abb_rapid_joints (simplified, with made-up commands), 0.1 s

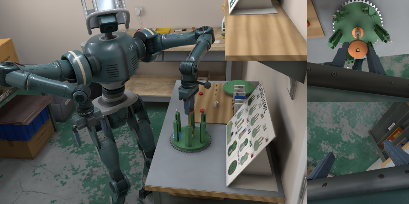R joints -23 112 17 134 -80 71 -130, 314 -309 170, 0 0 -100, 0 100 0, 110. L joints 103 33 -104 100 100 -81 84, 460 123 178, 0 0 -100, 34 -94 0, 41. Torso joints 445. Base. Camera 1310 -680 905, -71 50 -50, 62 78 -8
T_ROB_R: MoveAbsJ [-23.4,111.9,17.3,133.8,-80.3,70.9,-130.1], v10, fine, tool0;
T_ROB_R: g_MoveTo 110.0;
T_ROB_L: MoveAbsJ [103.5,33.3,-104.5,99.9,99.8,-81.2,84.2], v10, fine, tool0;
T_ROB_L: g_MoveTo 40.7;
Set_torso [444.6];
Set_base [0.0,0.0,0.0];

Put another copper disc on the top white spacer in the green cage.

T_ROB_R: MoveAbsJ [-23.4,111.9,17.3,133.8,-80.2,70.9,-130.1], v10, fine, tool0;
T_ROB_L: MoveAbsJ [101.6,33.2,-105.2,100.0,98.0,-79.6,84.5], v80, fine, tool0;
T_ROB_L: g_MoveTo 30.8;
